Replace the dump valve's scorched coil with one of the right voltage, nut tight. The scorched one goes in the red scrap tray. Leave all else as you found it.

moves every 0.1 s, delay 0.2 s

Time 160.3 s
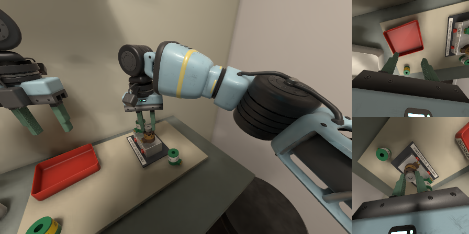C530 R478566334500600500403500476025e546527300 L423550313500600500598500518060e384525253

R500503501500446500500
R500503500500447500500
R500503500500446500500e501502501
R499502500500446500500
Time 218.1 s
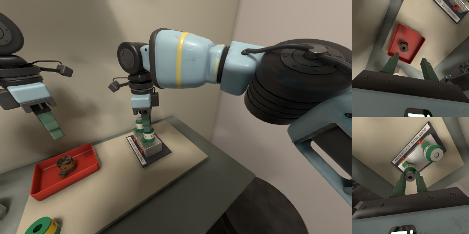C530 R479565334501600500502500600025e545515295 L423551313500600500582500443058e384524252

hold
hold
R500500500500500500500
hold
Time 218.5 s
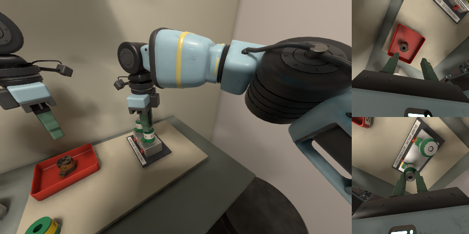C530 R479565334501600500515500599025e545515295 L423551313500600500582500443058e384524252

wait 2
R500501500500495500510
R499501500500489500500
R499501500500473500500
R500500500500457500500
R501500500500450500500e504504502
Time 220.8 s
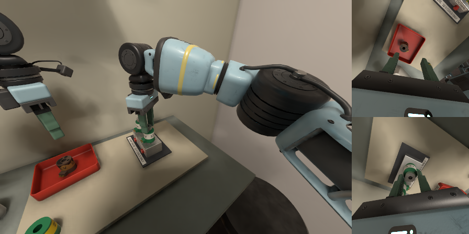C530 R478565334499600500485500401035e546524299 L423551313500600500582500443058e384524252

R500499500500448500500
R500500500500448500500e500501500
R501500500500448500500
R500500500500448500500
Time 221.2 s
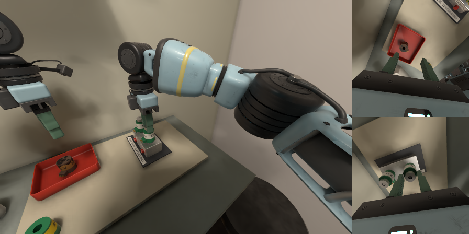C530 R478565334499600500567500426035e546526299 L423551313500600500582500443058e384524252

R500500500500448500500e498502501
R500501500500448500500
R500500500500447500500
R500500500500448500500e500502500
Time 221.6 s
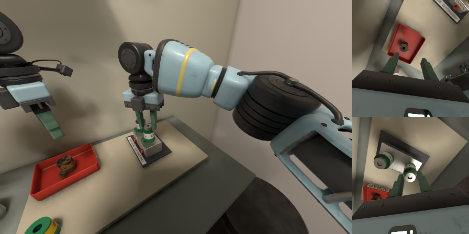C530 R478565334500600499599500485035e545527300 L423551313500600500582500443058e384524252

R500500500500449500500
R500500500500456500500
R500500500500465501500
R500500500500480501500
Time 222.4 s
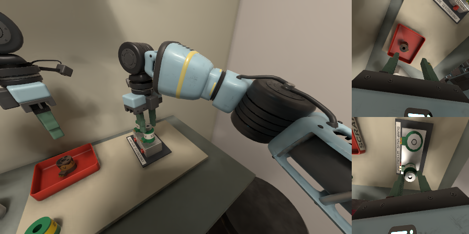C530 R478565334500600500557500582035e545529300 L423551313500600500582500443058e384524252

R500500500500527499500
R500500500500544499500
R500500500500551500500e502496499
R500500500500552500500
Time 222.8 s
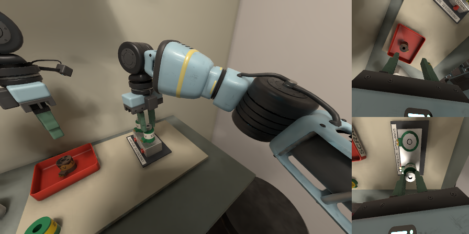C530 R478565334500600500572500569025e545528300 L423551313500600500582500443058e384524252

R500500500500552500490
R500500500500553500500
R500500500500552500500e501496499
R500500500500552500500
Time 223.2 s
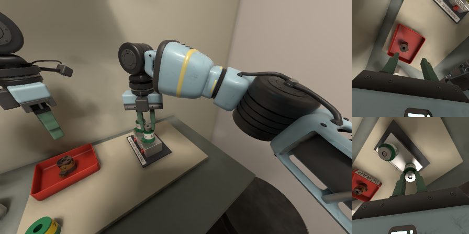C530 R478565334500600500600500499024e546527300 L423551313500600500582500443058e384524252

R500500500500552500500
R500500500500553500500e500496499
R500500500500552500500
R500500500500552500500
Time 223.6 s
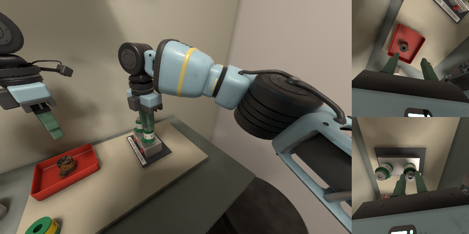C530 R478565334500600500570500429024e546526300 L423551313500600500582500443058e384524252

R500500500500552500500e501495498
R500500500500552500500
R500500500499552500500
R500500500500553500500e499496499
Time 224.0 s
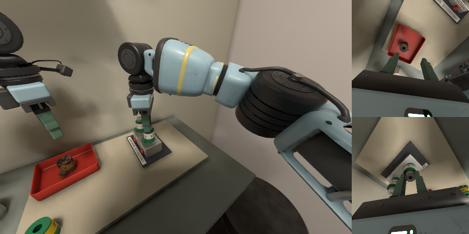C530 R478565334500600500499500400024e546524299 L423551313500600500582500443058e384524252

R500500500500552500500
R500500500500552500500e500495498
R500500500500552500500
R500500499500552501500e502493498
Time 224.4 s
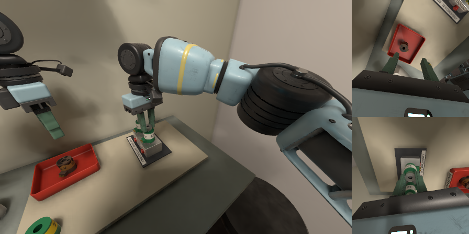C530 R478565334500600500422500437024e546522298 L423551313500600500582500443058e384524252

R500500499500552500500
R500500499500552500500
R500500499500552501500
R500499499500552501500e500493498
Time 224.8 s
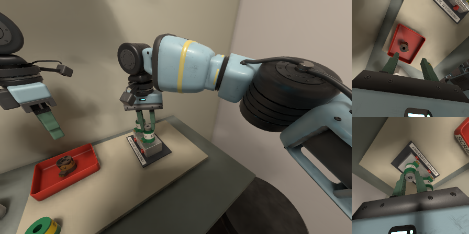C530 R478565334500600500400500501024e546520297 L423551313500600500582500443058e384524252

R499499499500552500500
R499499499500552500500
R499499499500553501500e500493497
R499499499500551501500
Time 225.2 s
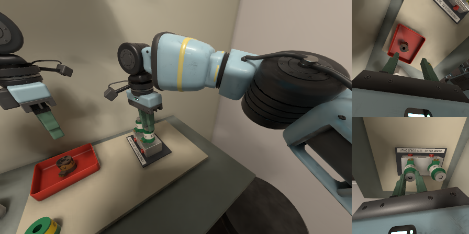C530 R478565334501600500430500571024e545519296 L423551313500600500582500443058e384524252

R499499499500544500500
R499499500500535500500
R499499500500520501500
hold
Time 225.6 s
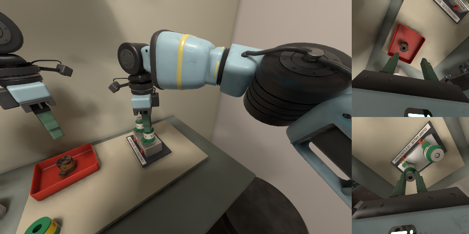C530 R478565334501600500502500600024e545516295 L423551313500600500582500443058e384524252

R499499500500501500500
hold
hold
R499499500500496500510
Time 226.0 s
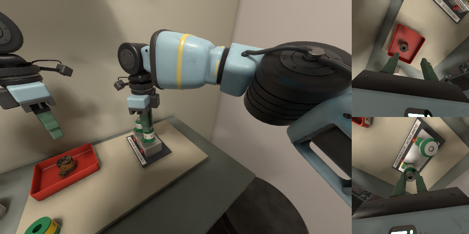C530 R478565334501600500514500599024e545516295 L423551313500600500582500443058e384524252

R499499500500489500500e501498498
R500500500500472500500
R500500500500457500500
R501501500500450500500e503505503
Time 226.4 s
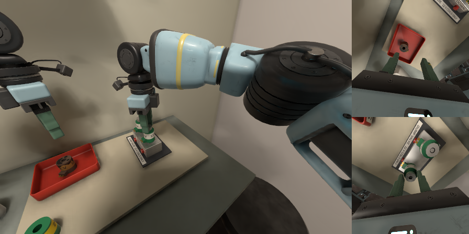C530 R478565334501600500507500600034e545516295 L423551313500600500582500443058e384524252

R501500501500448500500
R500500500500448501500
R500501500500448500500e501505502
R500500500500448500500
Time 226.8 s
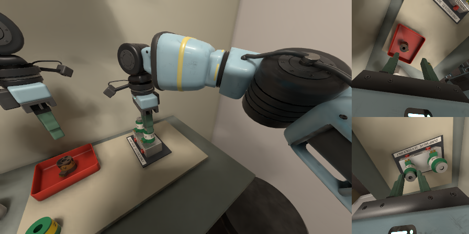C530 R478566334500600500441500580034e545518297 L423551313500600500582500443058e384524252

R499499500500448500500
R500500500500448500500e500504502
R501501500500448500500
R500500500500447500500
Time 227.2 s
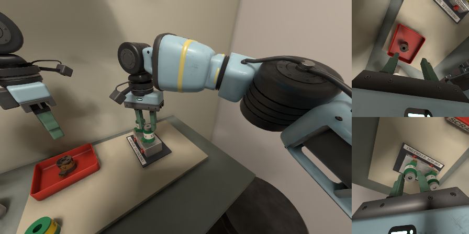C530 R478565334500600500401500515034e546521298 L423551313500600500582500443058e384524252

R500500500500448500500e500503501
R500500500500448500500
R500500500500448500500
R500501500500448500500e500504501
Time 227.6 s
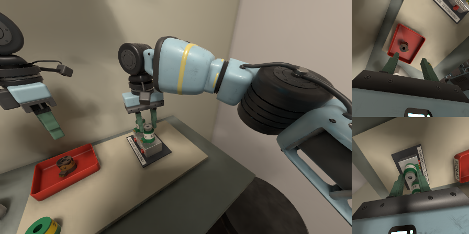C530 R478565334500600500426500433034e546523299 L423551313500600500582500443058e384524252

R500500500501448500500
R500499500500448500500
R500500500500448500500e499503501
R500501500500448500500
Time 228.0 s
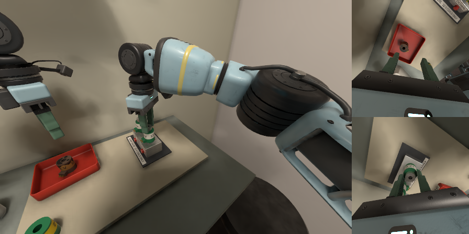C530 R478565334500600500486500401034e546524299 L423551313500600500582500443058e384524252

R500500500500448500500
R500500500500448500500e500501500
R500500500500448500500
R500500500500448500500
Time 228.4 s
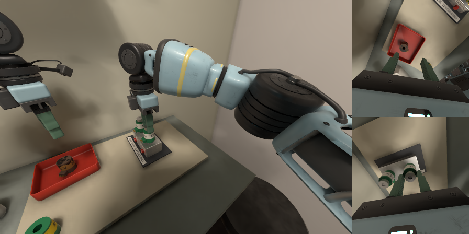C530 R478565334500600500560500420034e546526300 L423551313500600500582500443058e384524252

R500501500500447500500
R500500500500447500500e500502500
R500500500500448500500
R500499500500448500500
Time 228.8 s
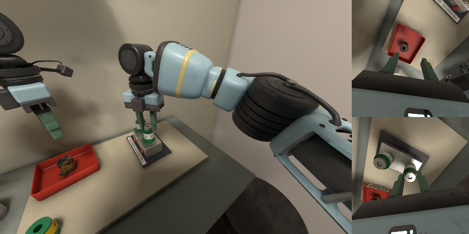C530 R478566334500600499599500486034e545528300 L423551313500600500582500443058e384524252

R500500500500450500500e500500500
R500501500500456501500
R500500500500465501500
R500500500500480500500
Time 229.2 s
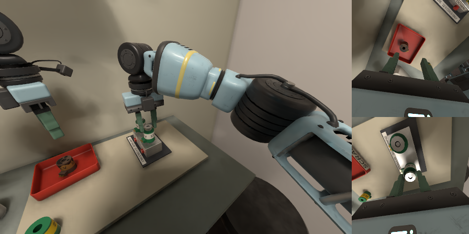C530 R478565334501600500581500559034e545528300 L423551313500600500582500443058e384524252

R500500500
hold
hold
R500500500500504500483
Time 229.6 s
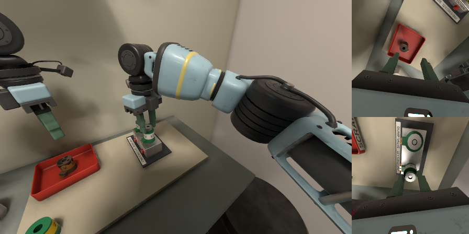C530 R478566334500600500557500582034e545529300 L423551313500600500582500443058e384524252

R500500500500511500500
R500500500500527500500
R500500500500543500500e501496499
R500500500500551500500
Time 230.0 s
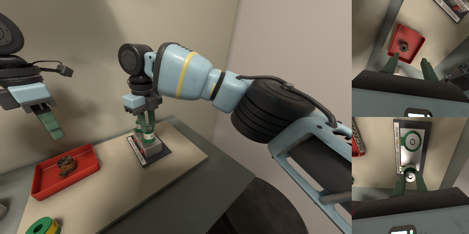C530 R478566334500600500563500578025e545529300 L423551313500600500582500443058e384524252

R500500500500552500500
R500500500500552500490e501496499
R500500500500552500500
R500500500500552500500
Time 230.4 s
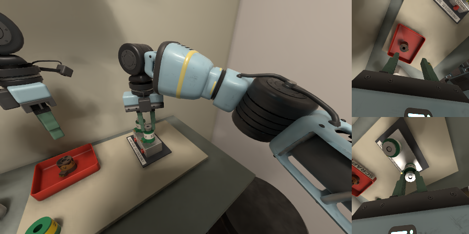C530 R478566334500600500600500508025e546527300 L423551313500600500582500443058e384524252

R500500500500552500500
R500500500500552500500e500495499
R500500500500552500500
R500500500500552500500
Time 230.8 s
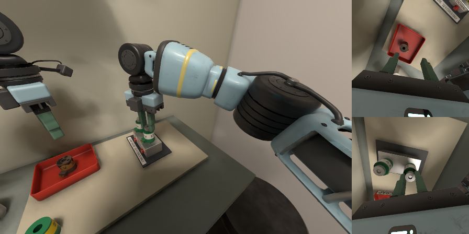C530 R478566334500600500583500444024e546527300 L423551313500600500582500443058e384524252

R500500500500552500500e500496499
R500500500500552500500
R500500500500552500500
R500500500500552500500e500495498
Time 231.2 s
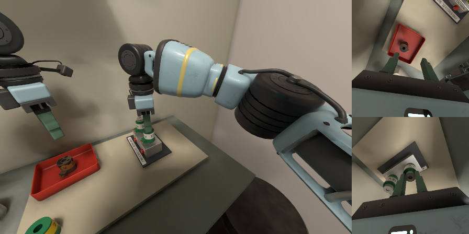C530 R478566334500600500519500402024e546525299 L423551313500600500582500443058e384524252

R500500500500552500500
R500500500500552500500
R500500500500552500500e501495498
R500500500500552500500
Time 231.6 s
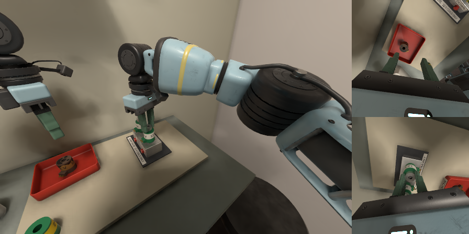C530 R478566334500600500443500418024e546523299 L423551313500600500582500443058e384524252

R500500499500552500500
R500500499500552500500e500493497
R500499499500552500500
R500499499500552500500
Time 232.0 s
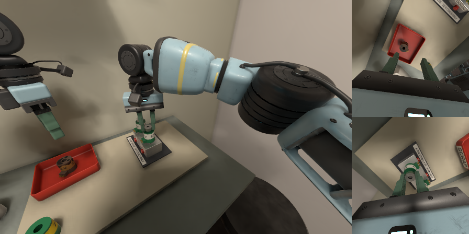C530 R478566334500600500400500491024e546521298 L423551313500600500582500443058e384524252

R500499499500552500500
R499499499500553500500e499495497
R499499499500552500500
R499499499500552500500e499491495
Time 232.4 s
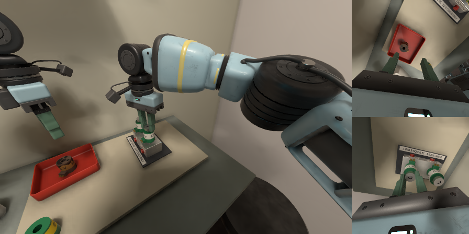C530 R478566334500600500417500556024e546520297 L423551313500600500582500443058e384524252

R499499499500551500500
R499499499500544500500
R499499500500535500500
R499499500500520500500
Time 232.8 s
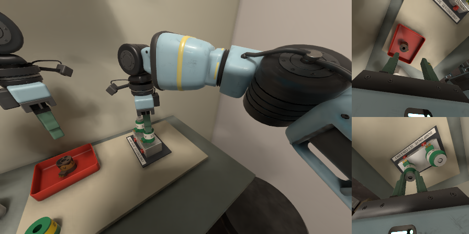C530 R478566334501600500481500598024e545517296 L423551313500600500582500443058e384524252

hold
hold
R500500500500500500500
hold
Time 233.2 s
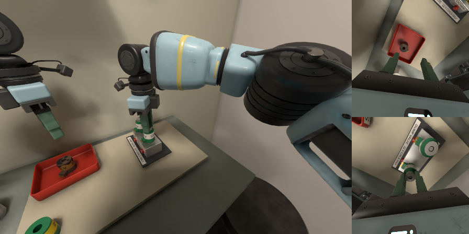C530 R478566334501600500514500599024e545516295 L423551313500600500582500443058e384524252

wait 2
R499500500500496500510
R499499500500489500500
R499499500500472500500
R500500500500457500500
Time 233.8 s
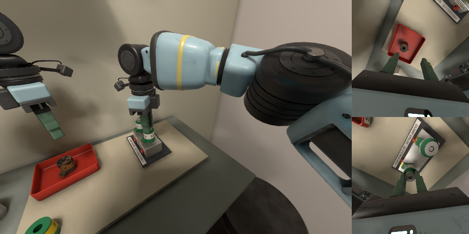C530 R478566334501600500512500599027e545516296 L423551313500600500582500443058e384524252

R501500500500449500500e503504502
R501500500500448500500
R500500500500448500500
R500501500500448500500e501504502
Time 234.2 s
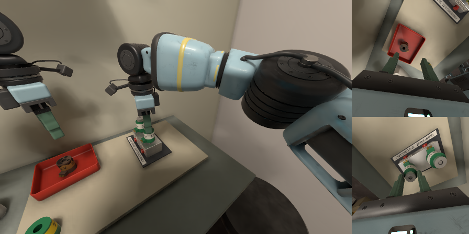C530 R478566334500600500457500590034e546518297 L423551313500600500582500443058e384524252

R500500500500448500500
R500500500500448500500
R500500500500448500500e501505502
R500500501500447500500
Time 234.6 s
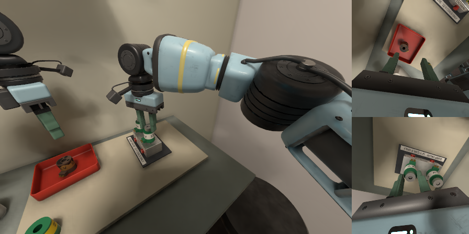C530 R478566334500600500406500534034e546520298 L423551313500600500582500443058e384524252

R500500500500448500500
R500501500500448500500e500503501
R500500500500448500500
R500499500500447500500
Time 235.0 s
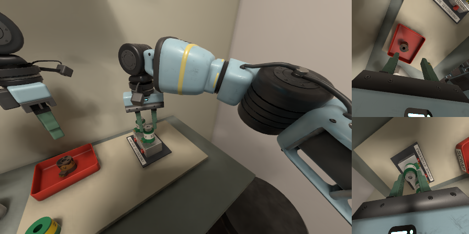C530 R478566334500600500410500457034e546523299 L423551313500600500582500443058e384524252

R500500500500448500500e499503501
R500501500500448500500
R500500500501448500500
R500500500500448500500e498503501
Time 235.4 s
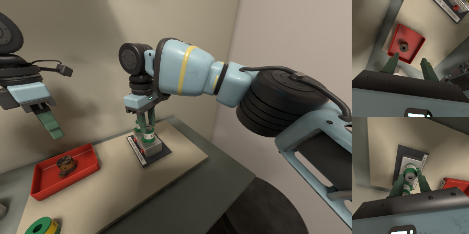C530 R478566334499600500466500406034e546524299 L423551313500600500582500443058e384524252

R500500500500448500500
R500500500500447500500
R500500500500448500500e500502500
R500501500500448500500
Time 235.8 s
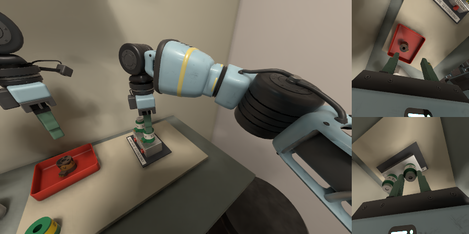C530 R478566334500600500543500409034e546526300 L423551313500600500582500443058e384524252

R500500500501448500500
R500500500500447500500e499501500
R500500500500447500500
R500500500500448500500
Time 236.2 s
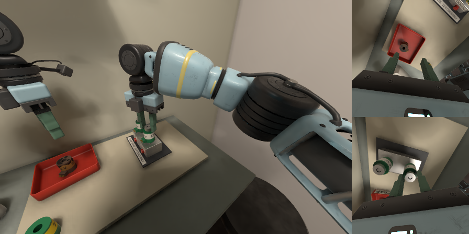C530 R478566334500600500594500466034e546528300 L423551313500600500582500443058e384524252

R500500500500448500500
R500500500500449500500e500501500
R500501500500456500500
R500500500500466500500
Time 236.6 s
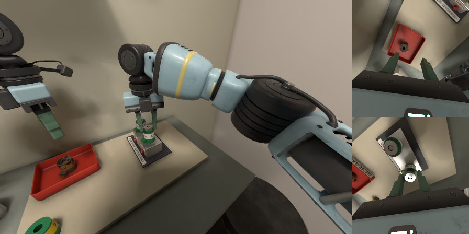C530 R478566334500600500590500543034e545529300 L423551313500600500582500443058e384524252

R500500500500480500500
hold
hold
hold
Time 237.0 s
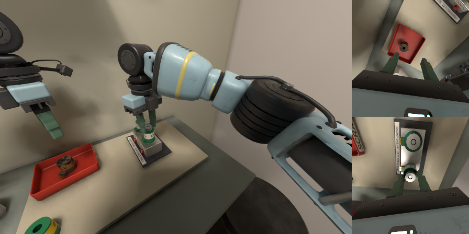C530 R478566334501600500558500582034e545529300 L423551313500600500582500443058e384524252

R500500500500504500483
R500500500500511500500
R500500500500527500500e501496499
R500500500500543500500
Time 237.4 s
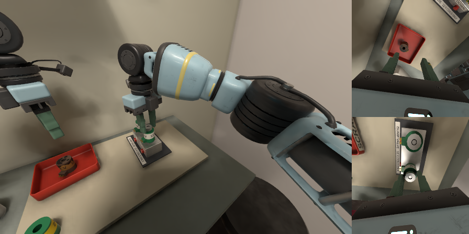C530 R478566334501600500559500581030e545529300 L423551313500600500582500443058e384524252

R500500500500551500500
R500500500500553500500e502497499
R500500500500553500490
R500500500500553500500
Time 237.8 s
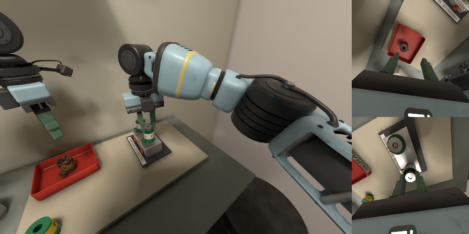C530 R478566334500600500593500537025e545529300 L423551313500600500582500443058e384524252

R500500500500552500500
R500500500500553500500e501495499
R500500500500553500500
R500500500500552500500
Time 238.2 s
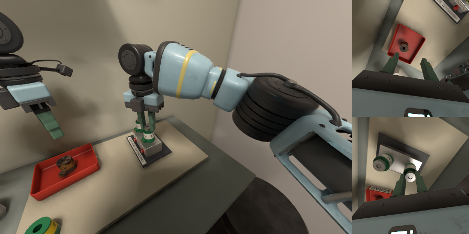C530 R478566334500600500592500460025e546528300 L423551313500600500582500443058e384524252

R500500500500553500500e501496499
R500500500500553500500
R500500500500553500500
R500500500500552500500e500496499
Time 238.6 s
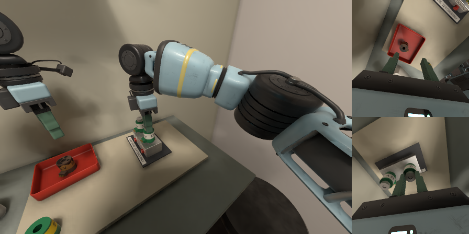C530 R478566334500600500536500407025e546526299 L423551313500600500582500443058e384524252

R500499500500552500500
R500499500500553500500
R500499500500553500500e500494498
R500499500500552500500
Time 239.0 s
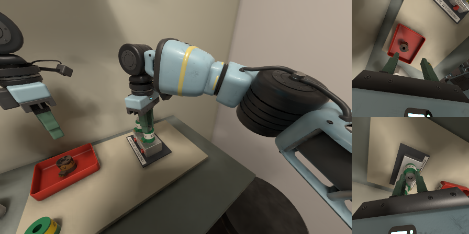C530 R478566334500600500450500414025e546524299 L423551313500600500582500443058e384524252

R500499500500553500500
R500499500500553500500e499495498
R500499500500553500500
R500499500500552500500e499493497
